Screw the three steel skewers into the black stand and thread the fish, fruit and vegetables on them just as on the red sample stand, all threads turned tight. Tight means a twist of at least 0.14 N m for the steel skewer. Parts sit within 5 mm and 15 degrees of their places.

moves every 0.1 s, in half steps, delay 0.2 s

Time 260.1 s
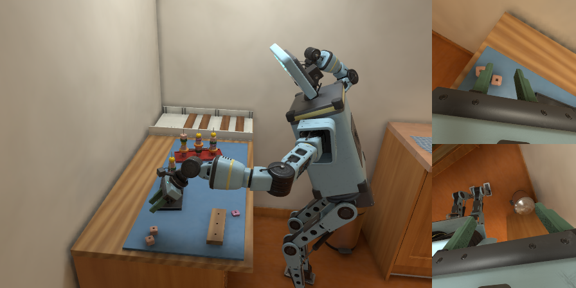C527 R638648719500600501535499594110e702632737 L443697487432571484477500597040e558659490

L499550502
L502524501
hold
L500500500
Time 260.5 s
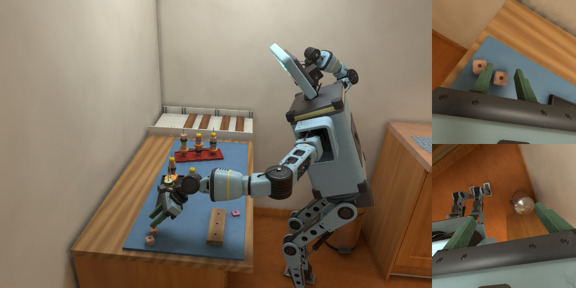C527 R638648719500600501535499594110e702632737 L443709487431571484478500597040e557661490

hold
L500502500
L500512500500498500500
L500524500
L499536502500498500500
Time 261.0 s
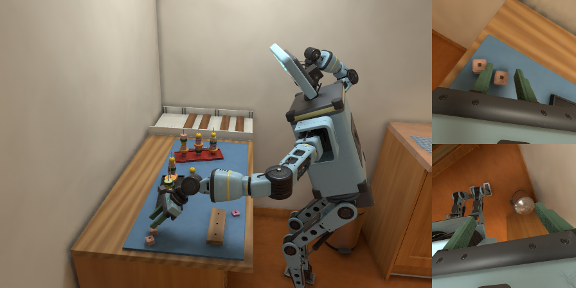C527 R638648719500600501535499594110e702632737 L443709487431571484477500597040e557661491

L499542502e497504505
L499538502e497502505
L500524500
L502514501
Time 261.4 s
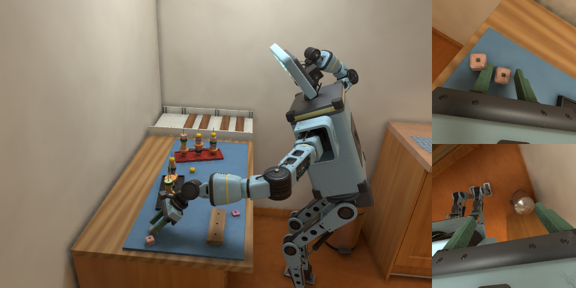C527 R638648719500600501535499594110e702632737 L443717487431571483476500597040e556663492

hold
hold
L500500500500500500485
hold
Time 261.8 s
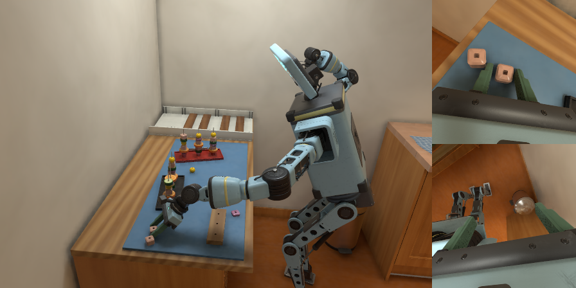C527 R638648719500600501535499594110e702632737 L443719487431571483476500597040e556663492

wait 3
L500500500500500500497
hold
hold
L500482500
L502460504
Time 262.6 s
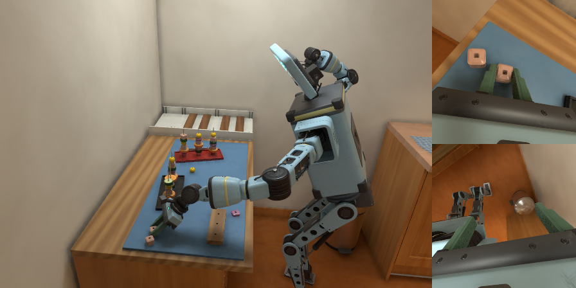C527 R638648719500600501535499594110e702632737 L443720487431571483476500597028e556663492

L507436515
L512420528
L519414543500502500500
L522418556500504500500
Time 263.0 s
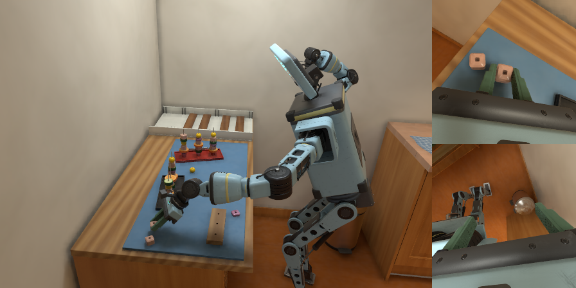C527 R638648719500600501535499594110e702632737 L444709489431571483476500597028e558660490

L525426566
L529432574500504500500
L531440578
L533444582500504500500
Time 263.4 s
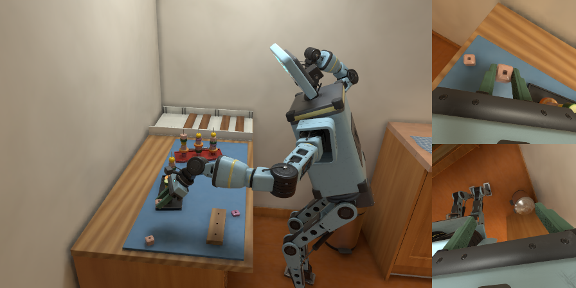C527 R638648719500600501535499594110e702632737 L448692502431570485478500598028e561657488

L533448586498504499500
L533450586498504499500
L532458583500504500500
L528464575500504500500e479490512
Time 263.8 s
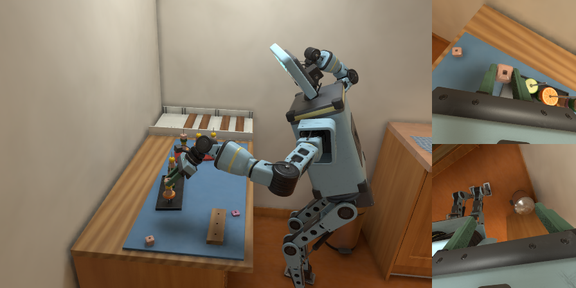C527 R638648719500600501535499594110e702632737 L455681518430570486480500598028e560656489

L521474558
L515482537501502498500
L506492519
L501498506
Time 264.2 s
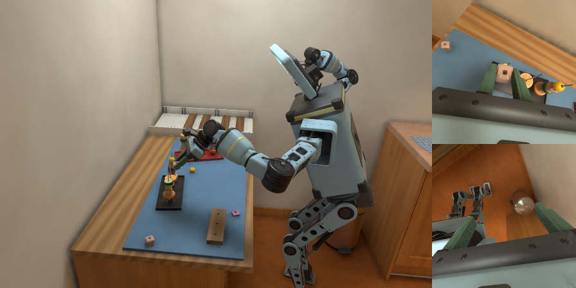C527 R638648719500600501535499594110e702632737 L461673535430570488483500599028e555654492

hold
hold
L485504497
L467506494
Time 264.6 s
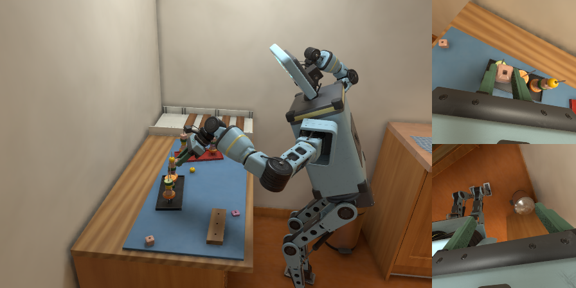C527 R638648719500600501535499594110e702632737 L461672536430571488483500599028e554654492

L454508492
L452510491
L467516494
L485522497
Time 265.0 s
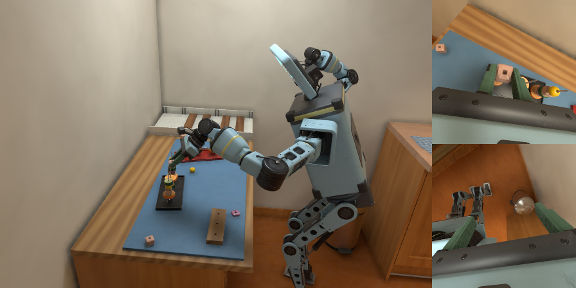C527 R638648719500600501535499594110e702632737 L454674535430571488483500599028e551655495

L496522499
L498520499
L500522500
L500530500
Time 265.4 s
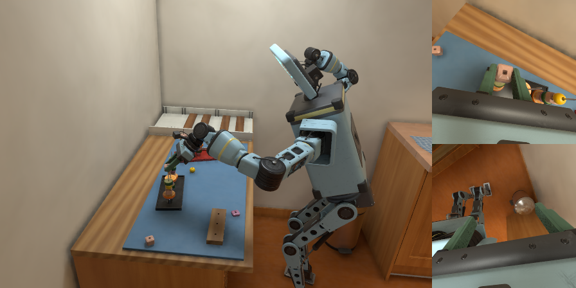C527 R638648719500600501535499594110e702632737 L451678534430571488483500599028e550656496

L500542500
L500548500
L500542500
L500528500
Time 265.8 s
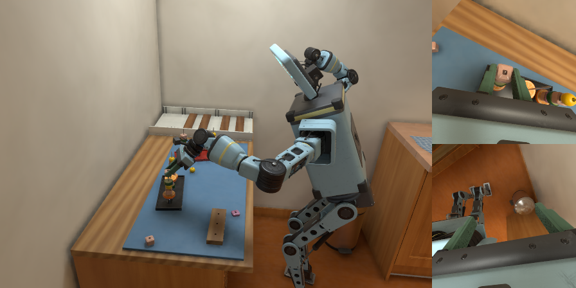C527 R638648719500600501535499594110e702632737 L451685534430571488484500599028e550658495

L500514500
L500506500500500500511
hold
hold
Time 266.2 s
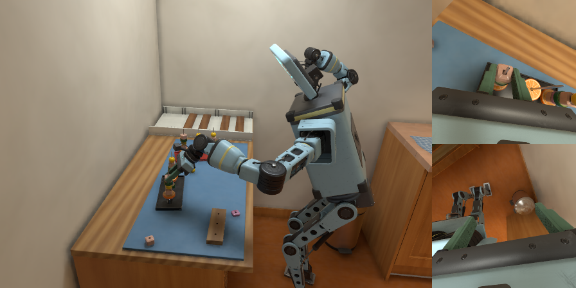C527 R638648719500600501535499594110e702632737 L451691534430570488484500599029e551659495

hold
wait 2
L513488502
L530482502500500500508
L547488496
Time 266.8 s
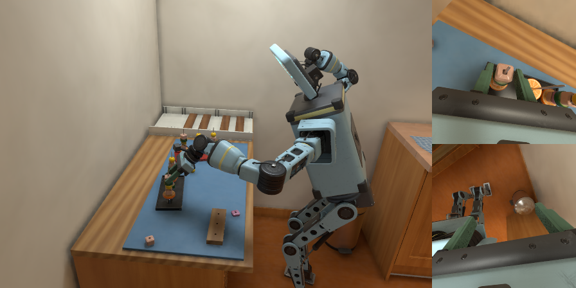C527 R638648719500600501535499594110e702632737 L451691534430571488484500599039e551659495

L556502486500498500500
L559526468500496500500
L556544451500494500500
L541546431501492498500
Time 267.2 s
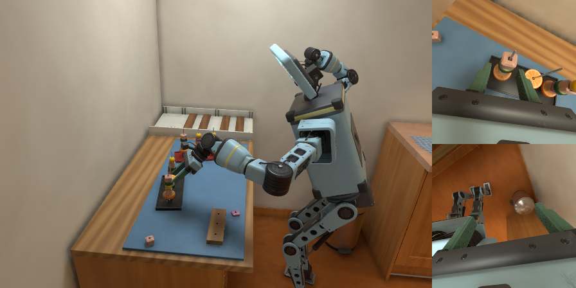C527 R638648719500600501535499594110e702632737 L461689532430570488483500598047e560657488

L522538416501490498500
L504526403500486500500
L490516398500486500500
L480510399500486500500
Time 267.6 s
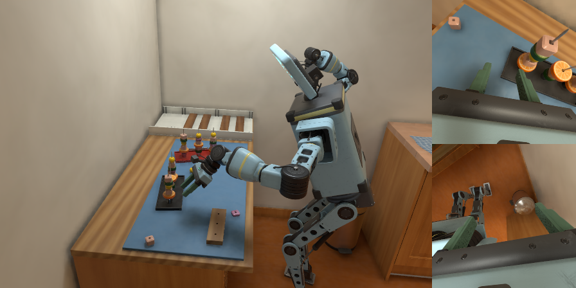C527 R638648719500600501535499594110e702632737 L469698516431571483476500597047e572655482

L475504400500484500500
L467504404500484500500
L457508407500486500500
L444516415500486500500
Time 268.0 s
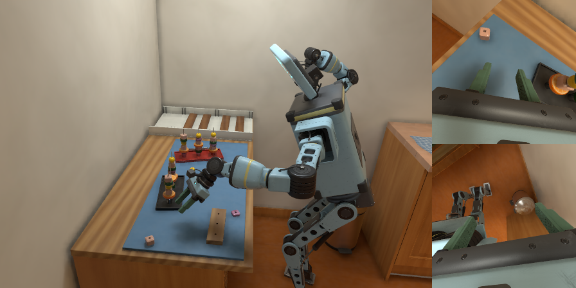C527 R638648719500600501535499594110e702632737 L465700494434571475465500594047e573654482

L434522427500486500500
L427528447500490500500
L431528467499492502500e431518540
L443522484e445512537
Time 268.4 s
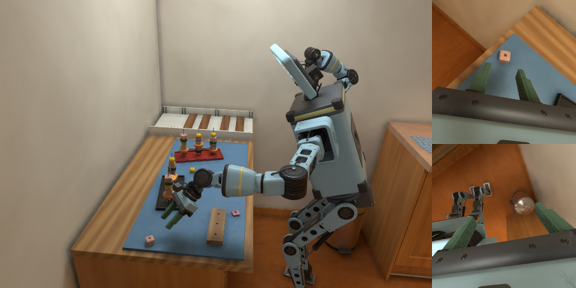C527 R638648719500600501535499594110e702632737 L455703478436571469456500590047e566657485

L459512496499498502500
L481510499
hold
L499500502
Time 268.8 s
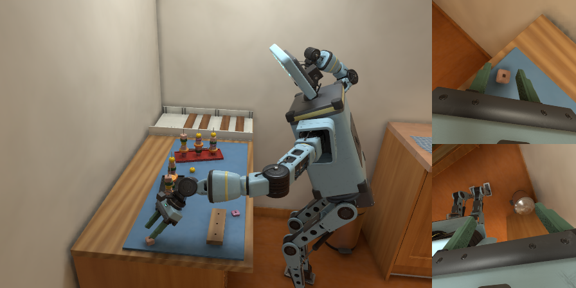C527 R638648719500600501535499594110e702632737 L442709473438571467453500588047e553661493

hold
hold
hold
L499512502
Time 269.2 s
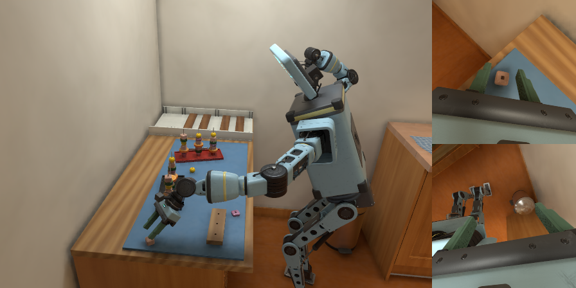C527 R638648719500600501535499594110e702632737 L442709473437570467453500588047e553661493

L499524504500502500500
L501536503
L499542502
L499538502
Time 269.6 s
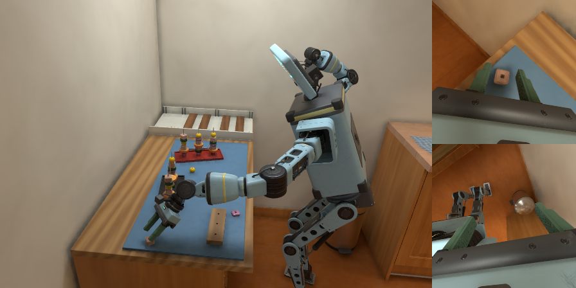C527 R638648719500600501535499594110e702632737 L442712473437570467454500589047e553662494

L500526500
hold
L500504500
L499500502
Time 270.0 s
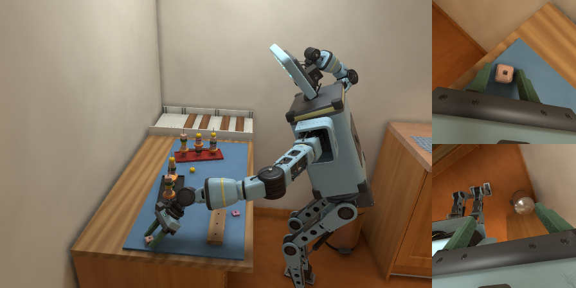C527 R638648719500600501535499594110e702632737 L442719473437570467454500589047e552664495

L499500502500500500478
hold
hold
hold
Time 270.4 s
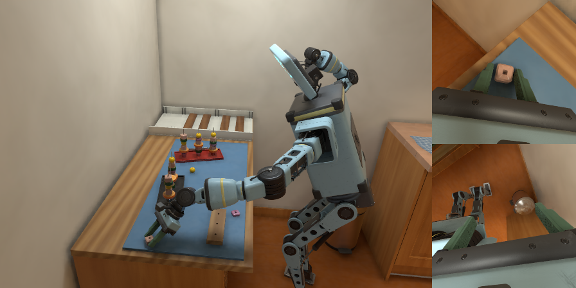C527 R638648719500600501535499594110e702632737 L442719473437570467454500589029e552664495

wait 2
L502480501
L505460506500502500500
L521444526500504500500
L539442549500506500500
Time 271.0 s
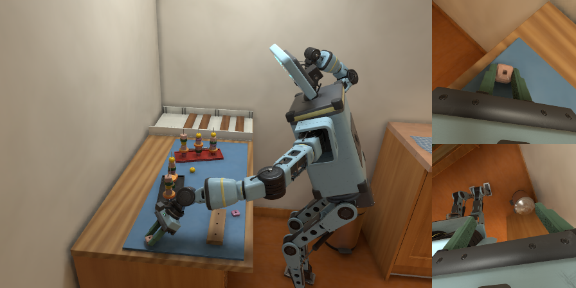C527 R638648719500600501535499594110e702632737 L442717474437570467454500589028e553663494

L551444567500508500500
L554448576500510500500
L554452584500510500500
L552452587501510498500
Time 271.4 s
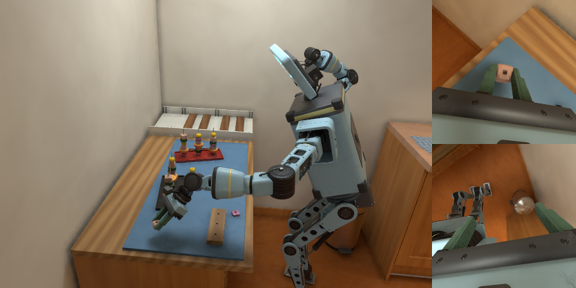C527 R638648719500600501535499594110e702632737 L450705485435570470459500591028e563658487

L545452590501510498500
L535452593500510500500
L525454598500512500500
L516456599501512498500
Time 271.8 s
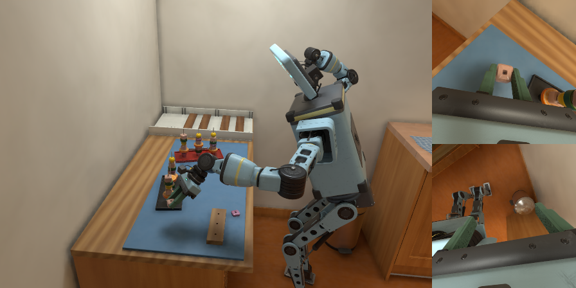C527 R638648719500600501535499594110e702632737 L459695502433570475465500593028e567656485

L510456602501510498500
L504456603500510500500e451498529
L497458603500510500500
L493458602500510500500
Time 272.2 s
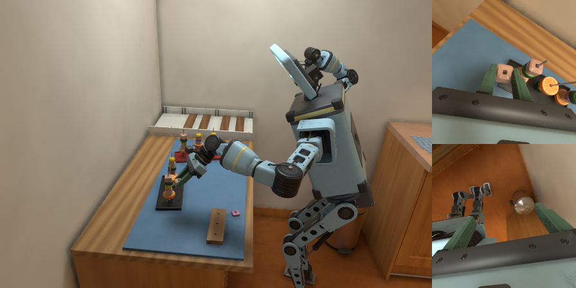C527 R638648719500600501535499594110e702632737 L463684526431570481473500596028e559656489

L490464595498510499500
L488466587500510500500
L489474565
L494482544500504500500
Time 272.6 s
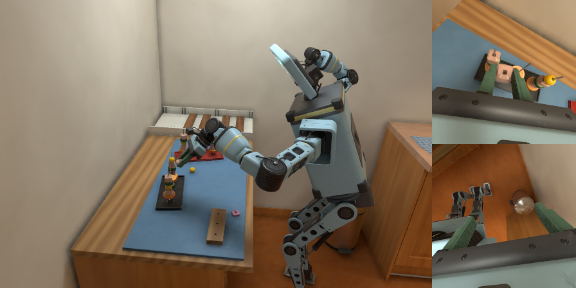C527 R638648719500600501535499594110e702632737 L461675548430570486481500598028e546656499

L497492522
hold
hold
hold
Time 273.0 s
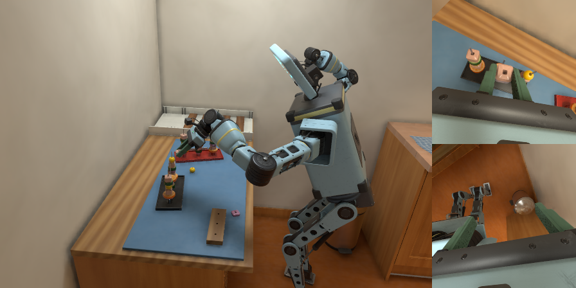C527 R638648719500600501535499594110e702632737 L460672556430571488483500599028e542656503

L481504496
L460506494
L453512494e488498514
L459518493
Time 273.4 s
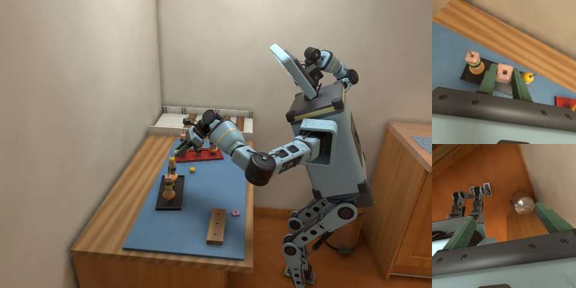C527 R638648719500600501535499594110e702632737 L456673555430571488483500599028e541656505

L475520495
L491524499
L500522500
L502526501
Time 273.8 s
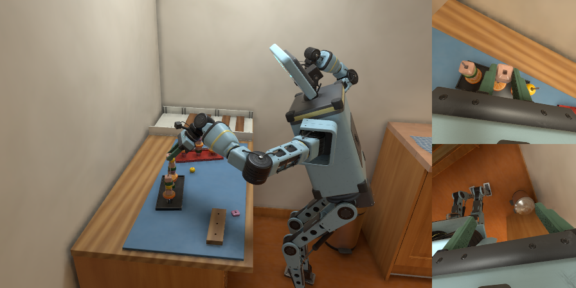C527 R638648719500600501535499594110e702632737 L450677554430571488483500599028e540656506

L500542500
L500560500
L500574500
L499574502
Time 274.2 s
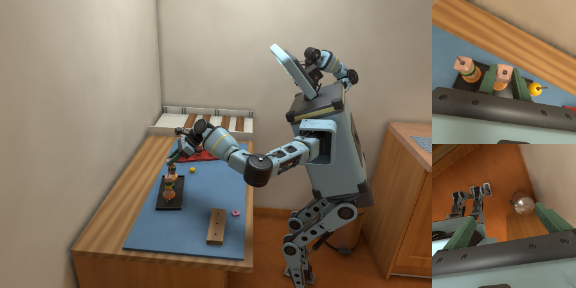C527 R638648719500600501535499594110e702632737 L450686554430570488483500599028e541660505

L499556502
L500536500
L500518500
L500508500501500498511
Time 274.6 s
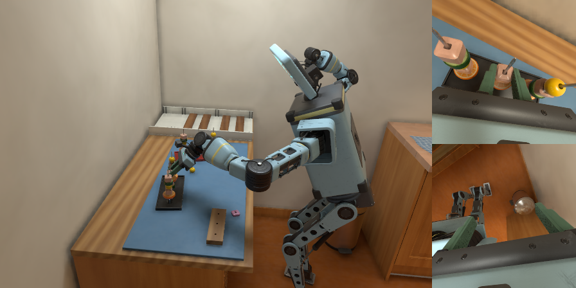C527 R638648719500600501535499594110e702632737 L450698555430570488483500599028e541663505

L500500500
hold
hold
hold
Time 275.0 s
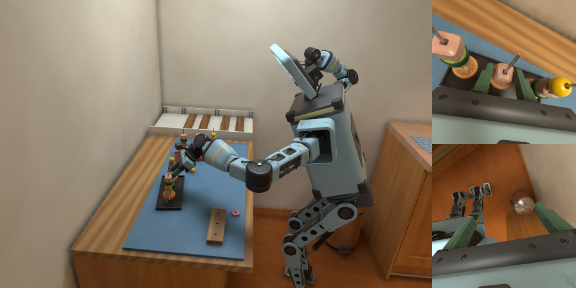C527 R638648719500600501535499594110e702632737 L450700554430571488483500599039e541664505

hold
L516488501
L533476501500500500511
L555464492501498496500e525480471
L570460480501498491500e532472464
L579468467502496487500
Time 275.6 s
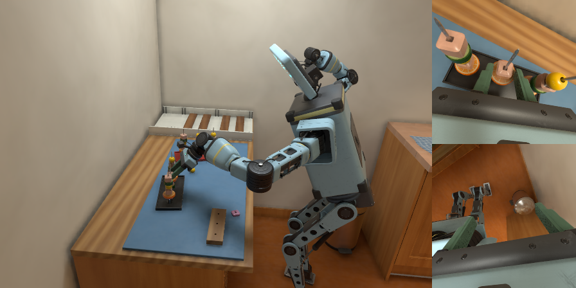C527 R638648719500600501535499594110e702632737 L455696555431571488483500599048e544662502

L582482455503496482500
L585498447503494478500
L589516445503494478500
L592530445503494478500
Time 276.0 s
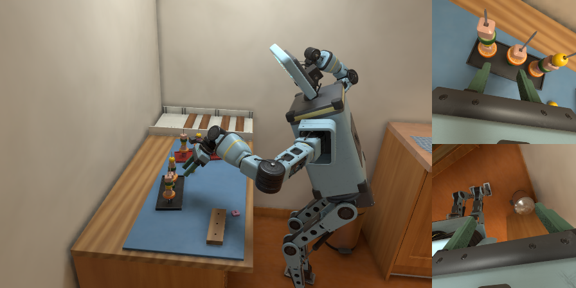C527 R638648719500600501535499594110e702632737 L470690548437577488481500598050e552658494

L592536445506494477500
L592538445506494477500
L589540445506494477500
L588544447505494479500
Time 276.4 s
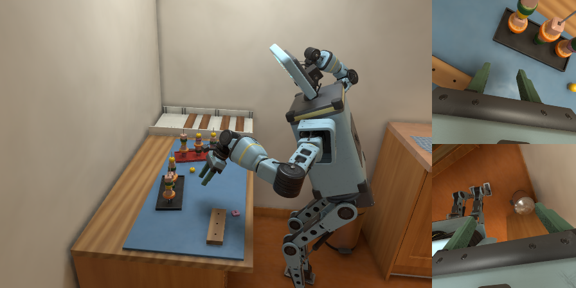C527 R638648719500600501535499594110e702632737 L489695536450586488476500597050e567655485

L586544450505494479500e578486479
L582540452505494479500
L574536456505494482500
L556528468504496488500
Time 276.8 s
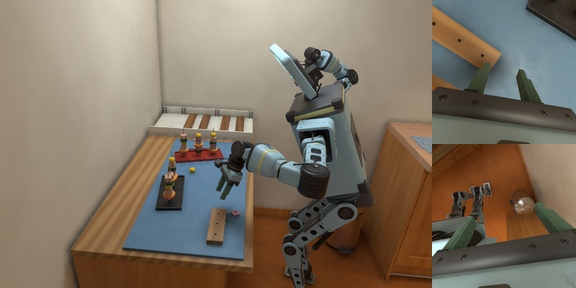C527 R638648719500600501535499594110e702632737 L509704525465593490472500596050e585651478

L536518479501498491500
L517510490
L505504496
L500500500501500498500
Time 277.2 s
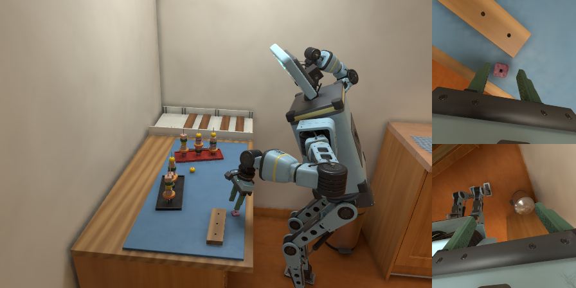C527 R638648719500600501535499594110e702632737 L521710518474596492469500595050e597648476

hold
L500500500
L500502500
L499512502500502500500
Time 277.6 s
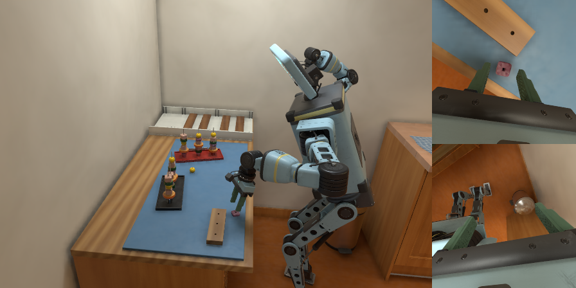C527 R638648719500600501535499594110e702632737 L522710517475597492469500595050e598648476

L499522504500504500500
L499534504500504500500
L501540503
L502534501
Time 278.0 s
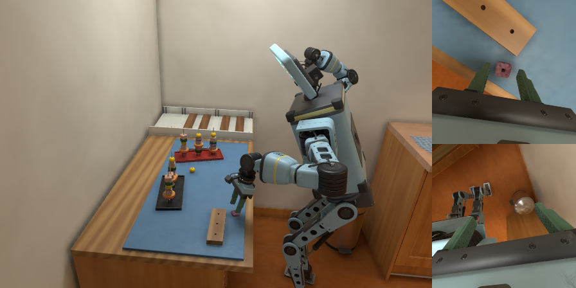C527 R638648719500600501535499594110e702632737 L522714518475597492471500596050e597648476

L500524500
L500512500
L500504500
hold
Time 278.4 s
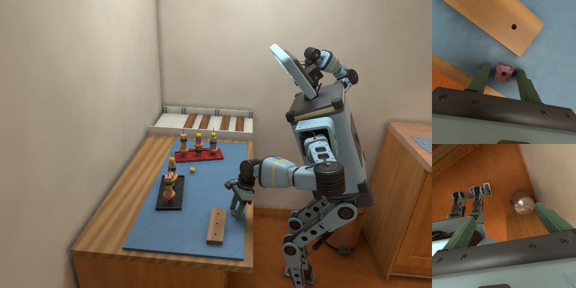C527 R638648719500600501535499594110e702632737 L522720518475597492471500596050e595648477

L500500500500502500478
hold
hold
hold
hold
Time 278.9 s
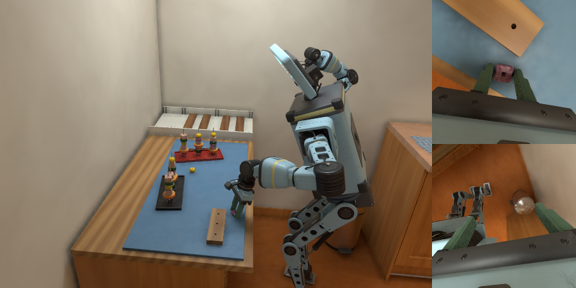C527 R638648719500600501535499594110e702632737 L522721518475597493472500596031e595648477

hold
L499482502e507506497
L498462506e506508499
L494444523
L486432541
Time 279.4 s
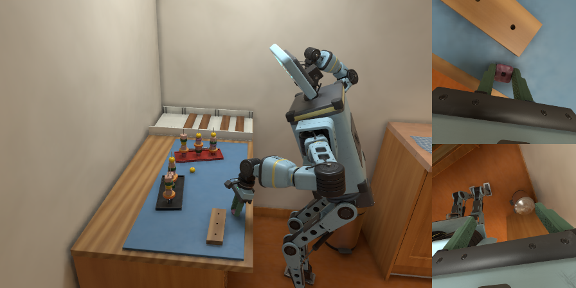C527 R638648719500600501535499594110e702632737 L522717518475597493472500596031e596648476

L475430558500502500500
L464434565500504500500
L453438565500504500500
L442440559500504500500
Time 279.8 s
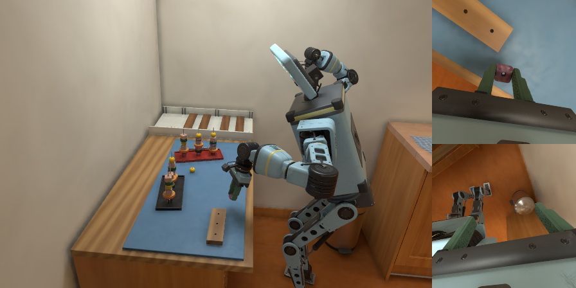C527 R638648719500600501535499594110e702632737 L518704528475597493473499596031e589650477

L429444553500504500500
L423450548500504500500
L416454544499504502500e406506554
L411458538499504502500
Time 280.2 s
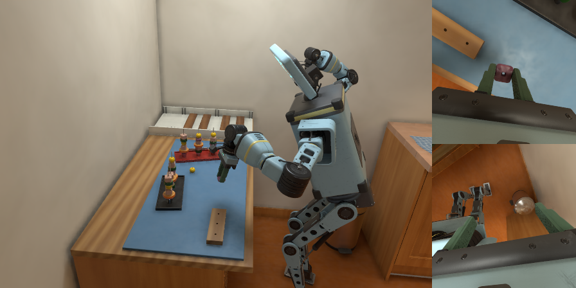C527 R638648719500600501535499594110e702632737 L504691541475597494476499597031e568654484

L408460534499504502500
L406466530500504500500
L402468525500504500500
L402470522501504503500
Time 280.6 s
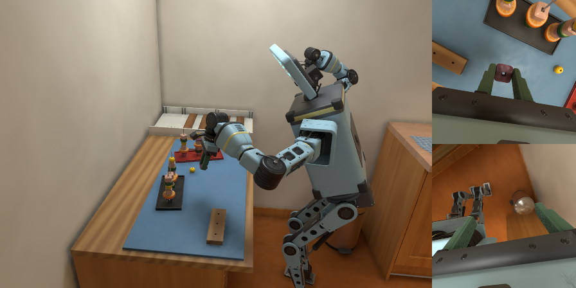C527 R638648719500600501535499594110e702632737 L482681550475597495479500598031e545655500

L408472521501504503500
L416474520499504502500
L436480514499504502500
L458488508
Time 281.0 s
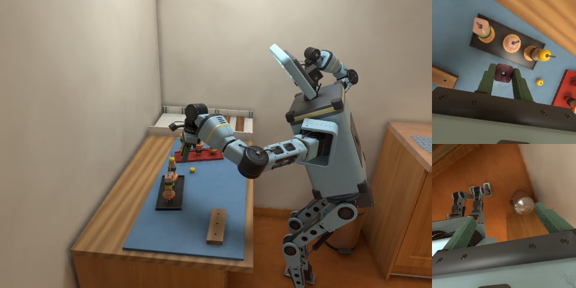C527 R638648719500600501535499594110e702632737 L462675555476597496482500598031e533652515

L477494501
hold
hold
hold
